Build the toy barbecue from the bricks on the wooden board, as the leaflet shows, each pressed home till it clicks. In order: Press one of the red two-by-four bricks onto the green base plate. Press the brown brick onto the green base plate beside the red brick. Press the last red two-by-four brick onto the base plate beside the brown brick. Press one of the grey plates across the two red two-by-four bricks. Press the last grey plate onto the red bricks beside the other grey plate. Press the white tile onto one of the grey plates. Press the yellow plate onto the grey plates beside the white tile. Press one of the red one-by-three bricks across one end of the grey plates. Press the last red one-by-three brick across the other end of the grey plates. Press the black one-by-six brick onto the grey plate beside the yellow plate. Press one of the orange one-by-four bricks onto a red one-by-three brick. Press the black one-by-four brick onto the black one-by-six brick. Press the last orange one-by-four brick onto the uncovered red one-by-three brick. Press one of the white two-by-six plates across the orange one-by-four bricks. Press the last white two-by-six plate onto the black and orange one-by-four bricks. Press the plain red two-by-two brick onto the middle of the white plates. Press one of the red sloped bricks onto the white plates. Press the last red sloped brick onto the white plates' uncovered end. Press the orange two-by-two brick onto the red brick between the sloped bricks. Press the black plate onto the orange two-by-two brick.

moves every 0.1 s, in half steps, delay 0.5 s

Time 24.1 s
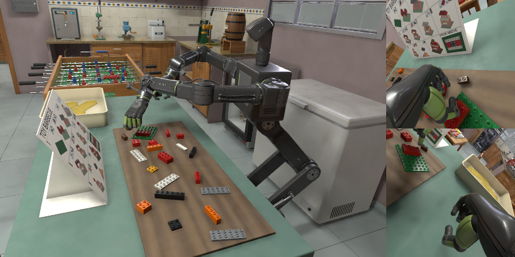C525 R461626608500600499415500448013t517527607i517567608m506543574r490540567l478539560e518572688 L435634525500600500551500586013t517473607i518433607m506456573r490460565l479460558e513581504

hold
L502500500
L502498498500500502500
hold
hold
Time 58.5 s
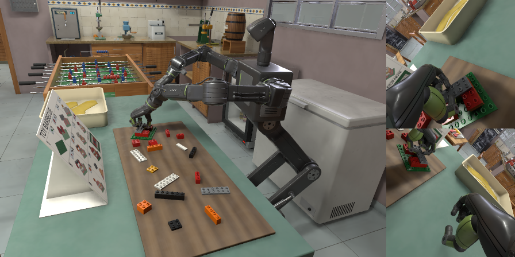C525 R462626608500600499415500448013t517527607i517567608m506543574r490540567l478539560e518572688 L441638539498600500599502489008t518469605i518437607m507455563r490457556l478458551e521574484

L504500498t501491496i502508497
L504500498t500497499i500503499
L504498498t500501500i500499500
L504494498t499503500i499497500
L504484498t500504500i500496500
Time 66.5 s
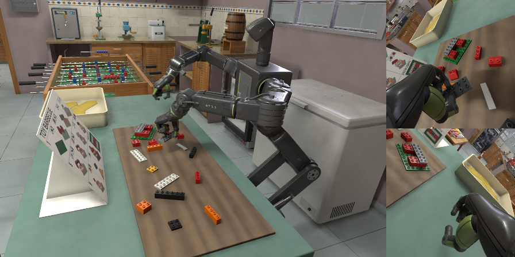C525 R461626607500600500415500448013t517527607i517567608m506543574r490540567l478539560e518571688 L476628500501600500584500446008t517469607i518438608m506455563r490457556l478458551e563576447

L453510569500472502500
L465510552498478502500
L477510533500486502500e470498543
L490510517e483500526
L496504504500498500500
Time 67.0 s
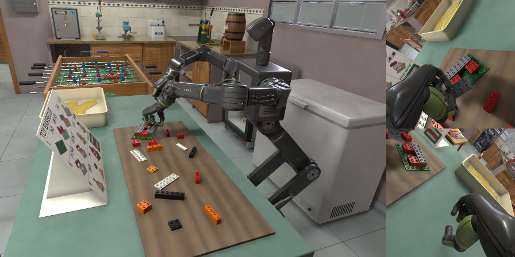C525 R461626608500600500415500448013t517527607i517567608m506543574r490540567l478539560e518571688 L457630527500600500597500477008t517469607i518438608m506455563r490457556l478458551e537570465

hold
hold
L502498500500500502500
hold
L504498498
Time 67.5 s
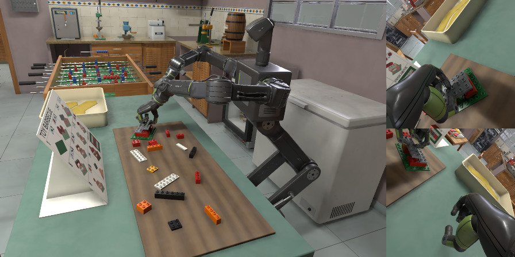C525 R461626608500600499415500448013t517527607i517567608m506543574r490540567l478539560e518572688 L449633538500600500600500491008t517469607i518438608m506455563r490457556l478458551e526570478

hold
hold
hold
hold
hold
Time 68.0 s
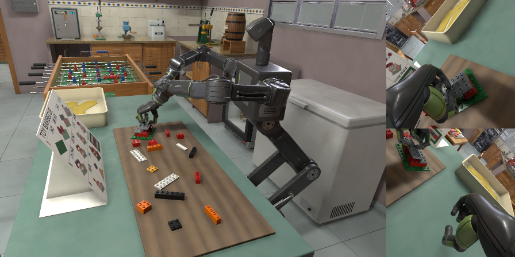C525 R461626608500600499415500448013t517527607i517567608m506543574r490540567l478539560e518571688 L449633538499600500600501491008t517469607i518438608m506455563r490457556l478458551e525571479

hold
L502498498
L504500496
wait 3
L504504502
L504508504500502500500
L504508502
L504506500
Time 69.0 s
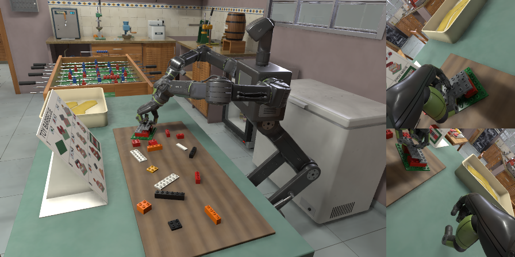C525 R461626608500600499415500448013t517527607i517567608m506543574r490540567l478539560e518571688 L449633538499600500600501491008t517469607i518438608m506455563r490457556l478458551e525571478

L504506498
L502504496
L498502496
L496502496
L498502498
L500502496
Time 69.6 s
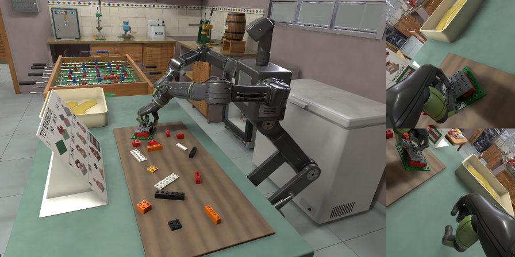C525 R461626608500600499415500448013t517527607i517567608m506543574r490540567l478539560e518571688 L450635538500600500600500490008t517469607i518438608m506455563r490457556l478458551e525572478

L502504496
L504506496
L504510498
L502512498
hold
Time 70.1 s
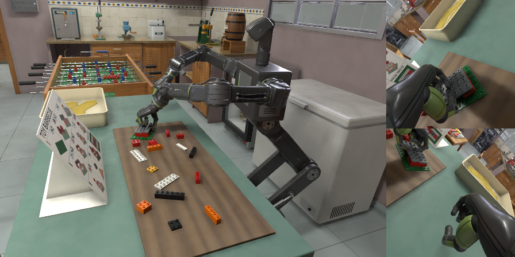C525 R461626608500600499415500448013t517527607i517567608m506543574r490540567l478539560e518571688 L449637538500600500600500490008t517469607i518438608m506455563r490457556l478458551e525573479

hold
L504508498
hold
L504506498
hold
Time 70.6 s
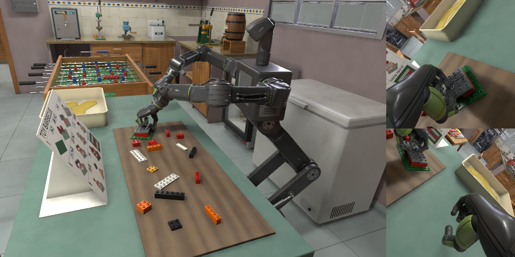C525 R461626608500600499415500448013t517527607i517567608m506543574r490540567l478539560e518571688 L449637538499600500600501490008t518469606i518438607m506455563r490457556l478458551e525573478

hold
L504502498t501495498i501505498
L504500498t501500500i500501500
L504496498t500502500i500498500
L504494498t500504501i500496500
L502490498
L506486499t499502500i499497500m500501503r500502502l500501501
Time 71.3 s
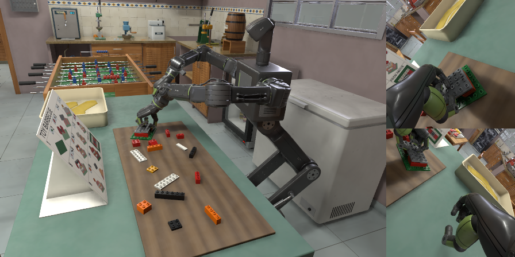C525 R461626608500600499415500448013t517527607i517567608m506543574r490540567l478539560e518571688 L449637538499600500600501490008t518469606i518437607m506455563r490457556l478458551e525573478

L524488498m500501506r500501504l500501503
L538494498498500498500t500500499r500502507l500501503
L530504497m500500506l501501506
L512512499m500500506r500500504l500500503
L502522498r500500502l500500503
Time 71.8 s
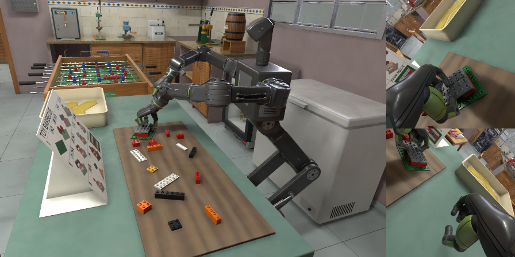C525 R461626608500600499415500448013t517527607i517567608m506543574r490540567l478539560e518571688 L449636537500600500600500490013t518473607i518434607m506455563r490457556l478458551e525573478

L502532500m500500503r500500502l500500502e496514502
L504542500i499498503e494516505
L506546499i499496505e494518505
L508546501i499495507r500501501l501501501
L510536501i498495508
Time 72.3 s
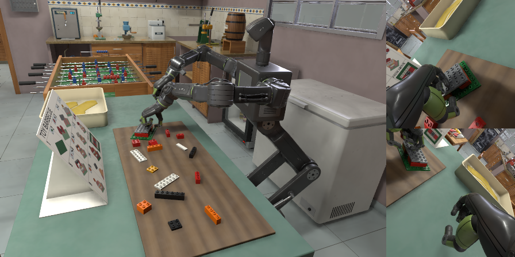C525 R461626608500600499415500448013t517527607i517567608m506543574r490540567l478539560e518571688 L454637537500600499600500490013t517473606i518434606m506457572r490459563l478460557e527572476

L512508501i498494509
L512484501i498493510
L508484501i498492510
L504492500i498493507
Li499500500
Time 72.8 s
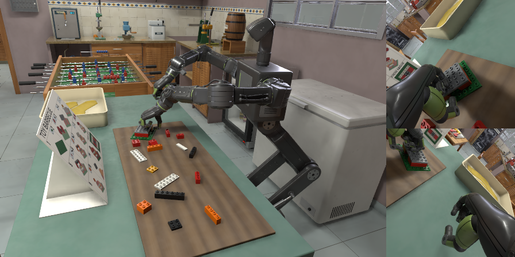C525 R461626607500600499415500448013t517527607i517567608m506543574r490540567l478539560e518572688 L453639537497600500600503491011t517473606i519437601m506457574r490460565l479461559e527574476

Li500502497
Li501504496
R504498496 Lt500499500i501504497
R508496481 L502494500
R512496465 L502490498
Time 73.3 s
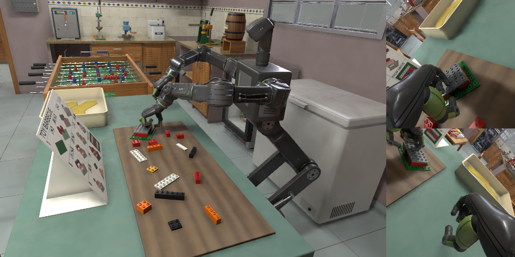C525 R461626608501600499415500448013t517527607i517567608m506543574r490540567l478539560e518572688 L454636537500600499600500490015t517473606i516429613m506456574r490460566l479461559e527572476

R519496446500498502500 L502482498
R523494427500496502500 L503476494
R527494409500494502500 L507470475500490500500
R531496394500494502500 L509470449500480500500e522482476
R537498390500496500500 L513478416502468500500e534482462
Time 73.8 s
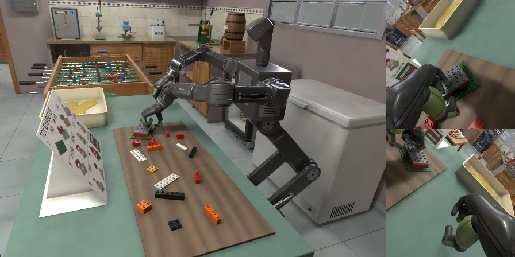C525 R462626605500600499415500448013t517527607i517567608m506543574r490540567l478539560e518571687 L454636538500600499600499490012t518472606i517434608m506456574r490460566l479461559e527572476

R535500392500496500500 L519488391502458500500e543488453
R533502392500494502500 L522492381500454500500
R535504392498494502500e461488399 L522494381498452500500
R535508394498494502500 L520504381498452500500
R533510394500494502500 L520508383500452500500
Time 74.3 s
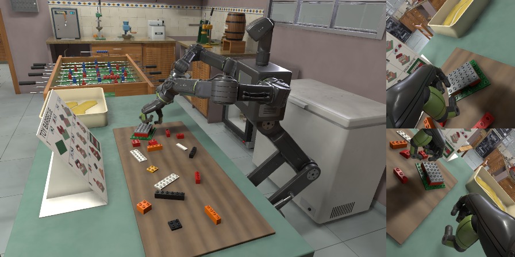C525 R469625582499600500417499444013t517527607i517567608m506543574r490540567l478539560e506568674 L456629530500600500600500501012t518472606i517434608m506456574r490460566l479461559e530569473

R533514394500494500500 L520514383500452498500e537508470
R531516396498496500500 L520518383500454498500e530510477
R532518398498496502500 L517520394498458500500e528512479
R534522400498494502500 L516522404498460500500e519512486
R531522406498494502500 L514518422498466500500
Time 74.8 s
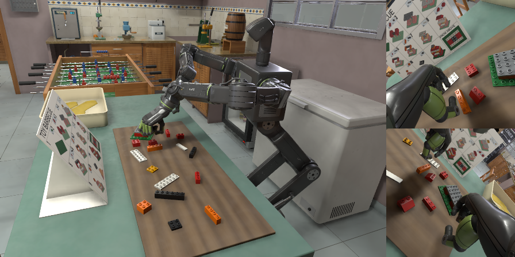C525 R478627552499600500420499440013t517527607i517567608m506543574r490540567l478539560e495565647 L461629497500600500590500544012t518472606i517434608m506456574r490460566l479461559e543568460

R527520415 L510516443500476500500
R523516431498496500500e511542432 L507514467500486500500
R519512448e509552449 L504512483498492500500
R511508469e507540467
R506504483e506526477
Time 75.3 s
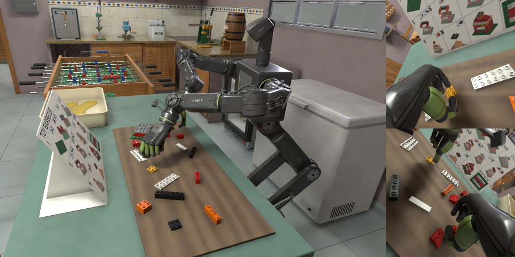C525 R488633523499600500423499436013t517527607i517567608m506543574r490540567l478539560e493568617 L467635466500600501564500577012t518472606i517434608m506456574r490460566l479461559e552571453

R505502493500498502500e503516490 L502496502500500500500
Re502504496 L502496502
hold
hold
hold
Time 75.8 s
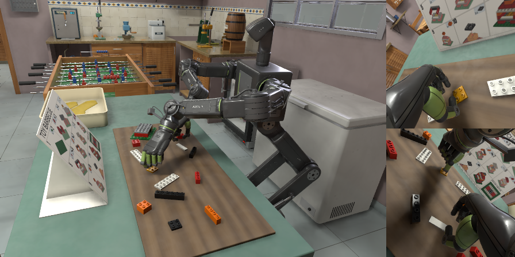C525 R492637507499600499424498435013t517527607i517567608m506543574r490540567l478539560e496578601 L468638459500600500556500583012t518472606i517434608m506456574r490460566l479461559e553573452

hold
R500496504 L500498504
R501496506 L501496506
hold
R500498504
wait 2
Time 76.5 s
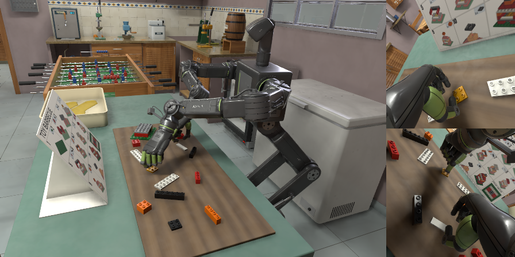C525 R493638507498600499425498434013t517527607i517567608m506543574r490540567l478539560e496580599 L468638459500600500556500583012t518472606i517434608m506456574r490460566l479461559e553573452

R508522503e498538500 L499512506
R515542505498500498500e498568504 L495524511498498500500
R511538505e500558504 L497522508
R504524504e504542498 L501516506
R502516502e504530498 L502512504
R504514502e504524498 L502508502
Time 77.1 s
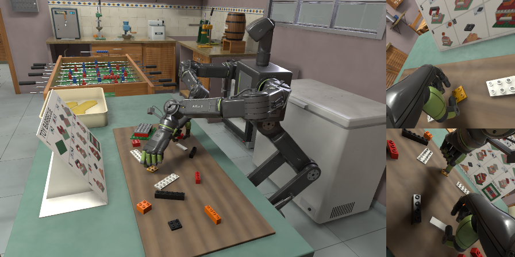C525 R493637507498600499425498434013t517527607i517567608m506543574r490540567l478539560e496580600 L468638460500600500556500583012t518472606i517434608m506456574r490460566l479461559e553573452

R502506502e502514500 L502502502
L502502502
hold
Rt501499501
Rt501504501i500496501 Lt500497500i500505500
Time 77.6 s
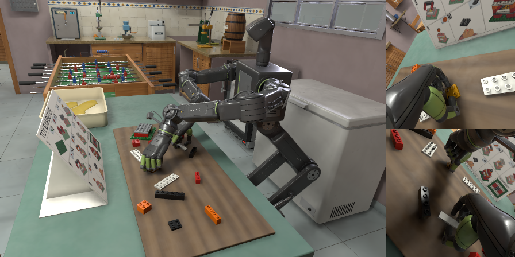C525 R494646508499600498425498434013t517527607i517567608m506543574r490540567l478539560e496593601 L467644461500600500555500583012t518472606i517434608m506456574r490460566l479461559e550575453

hold
R500502502i500495500 Lt500497500
Rt501503500i501495500 Lt500501499i500499500
Ri500495500 L502500502t500499499i500502499m500500499r500500499l500500499
Rt500502500i500497500 Lt501496498i501504498m500500497r500500497l500500497
Rt500498500i500499500 Ll501500497
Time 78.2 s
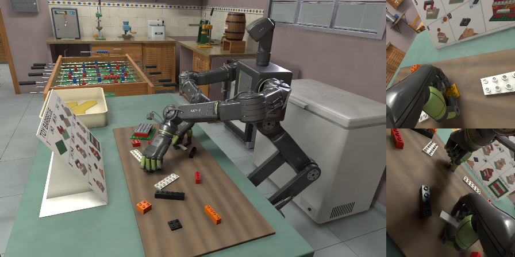C525 R495646508499600498425498434012t517528606i517566608m506543574r490540567l478539560e496594601 L467644461499600500555501583011t518472606i518435607m506456574r490460566l479461559e550575454

R502502504t500501499i500498499m500500499r500500499l501500499 Lt501495498i501505498m500500497r500500497
Rt501503498i501496498m500500497r500500497l501500497 Lm500500497r500500497l501499497
Rt501505498i501495498 Lt500495498m500500497
Rm500500497r500500497 L502498502m500500497r500500497
Rt500505499i501493498m500500497r500500497l501500497 L502488502i501506498m500500497r500499497l500500498
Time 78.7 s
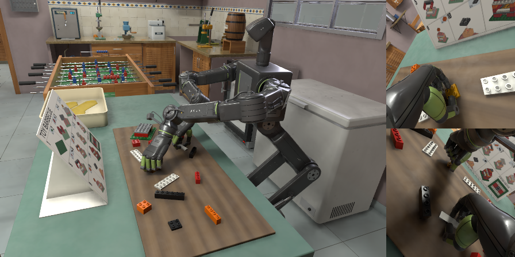C525 R494646507499600498425498434005t518532606i518560608m506543574r490540567l478539560e496594601 L467644461500600500555501583008t517471606i518438607m506457573r490460565l479461558e550575454

R502498502t500505498m500500497r500500497 L502474502
R502488502m500500497r500500497 L500454502m500500497r500499498l500499498
R502474504500502500500m500500497r500500497l500500498 L500444502
R497452506500504500500 L502462502m500499498r499499498l500499499
R483440514500508500500m500500497r500501497l500500498 L502484502
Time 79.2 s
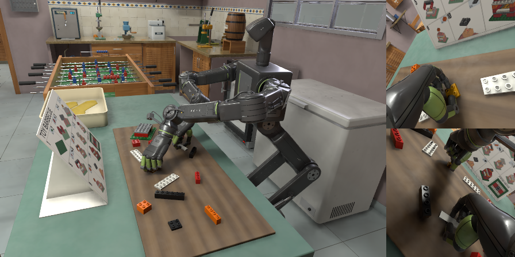C525 R494647508499600498425498434004t518533606i518560607m506543571r490540564l479539557e496595601 L467644461500600500555500583007t518469606i518438607m506456568r490460560l479460554e550575453

R449448535500522500500
R416460559500536500500 Lm500499499r500498499l500499499
R399470569500544500500m500501498r499501499l500501499e488476539
R399476569500546500500
R397484569500546500500
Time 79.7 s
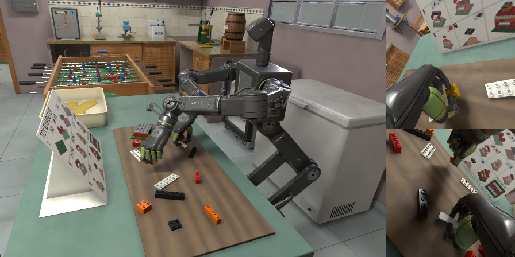C525 R494643508499600498424498435004t518533606i518559608m506543567r490540560l479539554e496592601 L467635461500600500555500583007t517470607i518438607m506456564r491459557l479459552e552572453

R399492569500544500500m500501499r500501499l500501499
R406502564500542502500
R414508559500540502500
R429512550500532500500
R448512538500524500500
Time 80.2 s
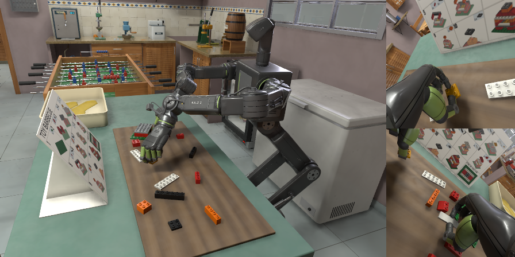C525 R471631522499600499407498463004t518533606i518559608m506544563r490541557l479540552e493585609 L467635461500600500555500583008t517469607i518438607m506455563r490457556l478458551e552572453

R468510523500514502500
R483510514500508502500
hold
R500500504
hold
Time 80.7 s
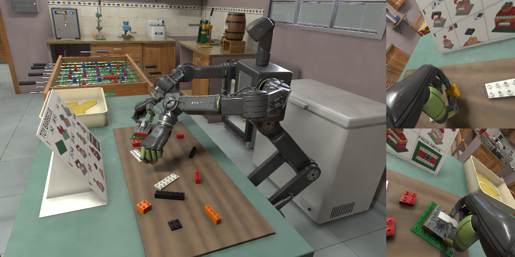C525 R446633538499600500400499501005t518533606i518559608m506545563r490542556l478541551e492587613 L467635461500600500555500583008t517469607i518438607m506455563r490457556l478458551e552572453

hold
hold
hold
hold
R505500491486496503500e497504514
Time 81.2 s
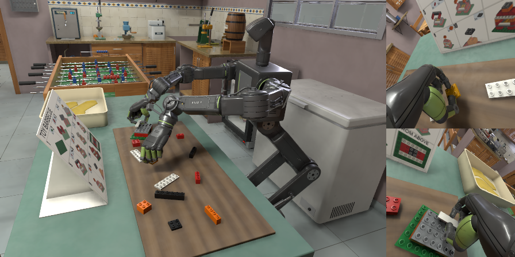C525 R440635541498600500400498508005t518533606i518559608m506545563r490542556l478541551e492588612 L467635461500600500555500583008t517469607i518438607m506455563r490457556l478458551e552572453

R510502483476490504500e495508527
R509504489482492502500
R504502498
R500502502
R498504504
R497506508
R497506508
R499506506
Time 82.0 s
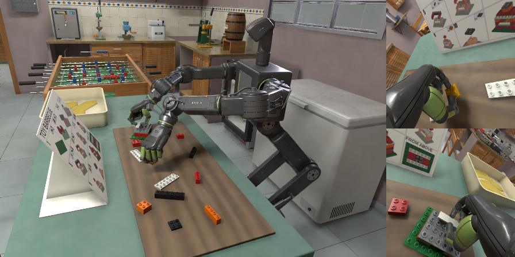C525 R442636538497599489400498504005t518533606i518559608m506545563r490542556l478541551e491589617 L467635461500600500555500583008t517469607i518438607m506455563r490457556l478458551e552572453

R500508504
R500510504
R500512504
R500512504
hold
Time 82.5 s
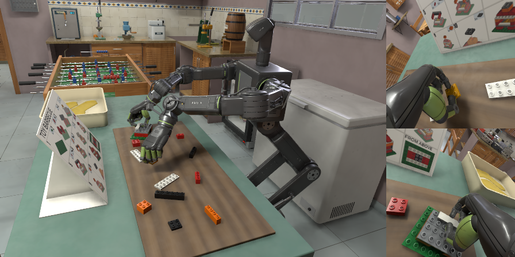C525 R441638538497599488400498504004t518533606i518559608m506545563r490542556l478541551e491590618 L467635461500600500555500583008t517469607i518438607m506455563r490457556l478458551e552572453

R504506502t499500501i501495497m500500501r500501500
R504504502m500499502r500500501l500500501
hold
Rm500499503r500499502l501500502
R504504504
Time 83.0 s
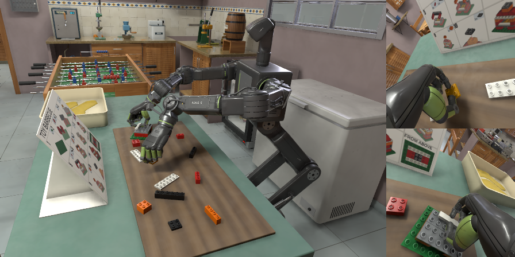C525 R440639538497599488400497504003t518534605i518559608m506545563r490542556l478541551e491591618 L467635461500600500555500583008t517469607i518438607m506455563r490457556l478458551e552572453

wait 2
R502498502
R504492502
R504490502
R504490504t500502499i501494496m500500499r500501499
Rt500505499i502492496m500501498l500500499
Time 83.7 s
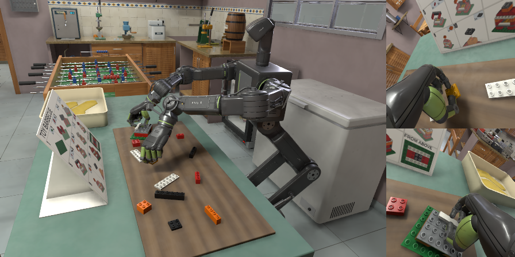C525 R440638538497599488400497504003t518534605i518559608m506544566r490541558l479541553e491591618 L467635461500600500555500583008t517469607i518438607m506455563r490457556l478458551e552572453

R502494502
Rt500505498m500501498r499501498
R502496502
Rt500505498i500493496l500501499
Rt500504499m500500499
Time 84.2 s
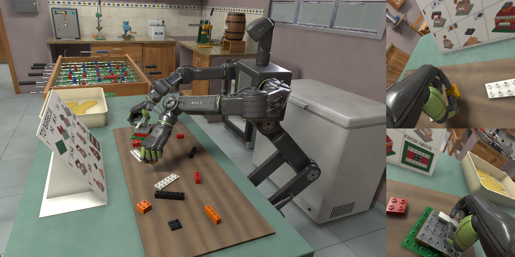C525 R441637539497599488400498504003t518533606i518559608m506544566r490542558l479541553e491590618 L467635461500600500555500583008t517469607i518438607m506455563r490457556l478458551e552572453

Ri500494496
Rt500503499
hold
Ri501495497m500500501
Rt499502499
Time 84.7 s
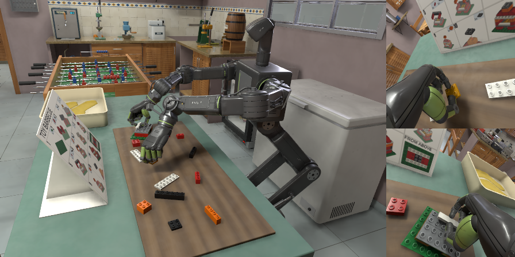C525 R441637539497599488400498504003t518533606i519558608m506545563r489543556l478542551e491590618 L467635461500600500555500583008t517469607i518438607m506455563r490457556l478458551e552572453

Rr500500501l501499501
Rm500499501
Rt500502499r500499501
hold
R502498502498500502500
R502498502495496515500
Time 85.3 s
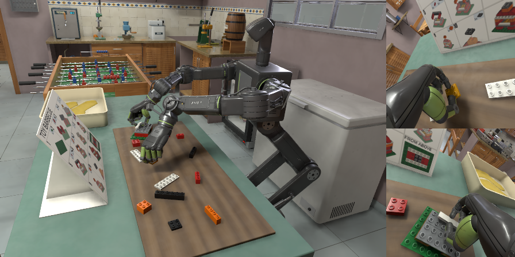C525 R441637539497599488400498504004t518533606i518558608m506545563r489543556l478542551e491590618 L467635461500600500555500583008t517469607i518438607m506455563r490457556l478458551e552572453

R504498502495492527500
R506498501493490531500
R506500501491490529500
R502502504494494517500
R498504504
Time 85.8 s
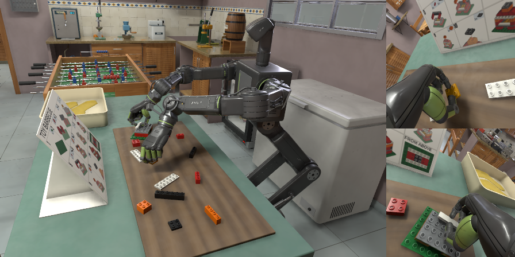C525 R441637539497599488400497504003t518533606i518558608m506544564r490542557l479541552e491590618 L467635461500600500555500583008t517469607i518438607m506455563r490457556l478458551e552572453

R498508504
R498512502
R498516502
R500518504
hold
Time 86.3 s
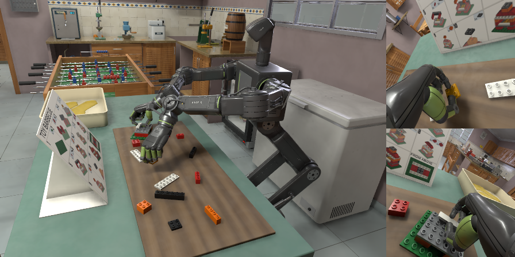C525 R441637538475595480403474498003t518533606i518558608m506544564r490542557l479541552e491593625 L467635461500600500555500583008t517469607i518438607m506455563r490457556l478458551e552572453

hold
R498514502502500502500
hold
R498512504
hold
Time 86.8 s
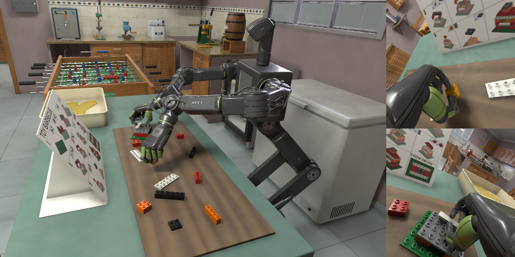C525 R441637538475595479403474497003t518534606i518559608m506544564r490542557l479541552e491594625 L467635461500600500555500583008t517469607i518438607m506455563r490457556l478458551e552572453

hold
R498500504e500496500
R498490504e498486496
R500486504e498490500 Le500496500
R504486504
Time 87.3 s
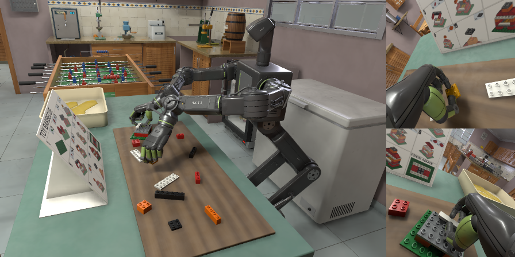C525 R441637538476595480403475497003t518534606i518559608m506544564r490542557l479541552e491594625 L467635461500600500555500583008t517469607i518438607m506455563r490457556l478458551e552572453

R504488504
hold
R500496502
R500496502
hold
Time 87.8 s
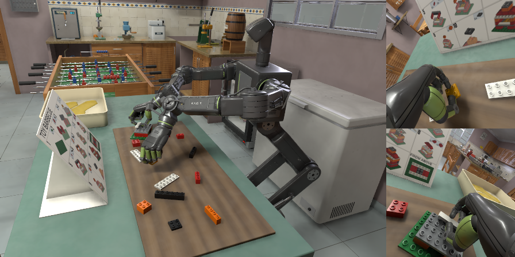C525 R440636538475595481403474497003t518533606i518558608m506544564r490542557l479541552e491592625 L467635461500600500555500583008t517469607i518438607m506455563r490457556l478458551e552572453

hold
hold
hold
hold
hold
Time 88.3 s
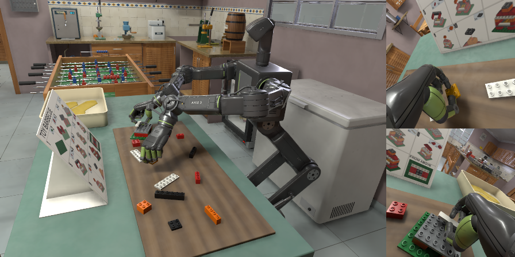C525 R440635539475595480403474497003t518533606i518558608m506544564r490542557l479541552e491592626 L467635461500600500555500583008t517469607i518438607m506455563r490457556l478458551e552572453

R502500500507506487500
R504504500513510474500
R506502497515512470500
R506502499513512471500
R502504502506506481500
R496504504
R495506507500500500500
R494506505
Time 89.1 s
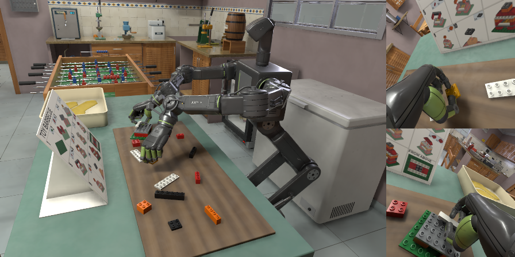C525 R441635539484598486401483500003t518533606i518558608m506544564r490542557l479541552e491590621 L467635461500600500555500583008t517469607i518438607m506455563r490457556l478458551e552572453

R498506502
R500508502t498503499i501494496m500501499r500501499
R502510502i501493496l500501499
R502512504t499504499
R504512504m500500499
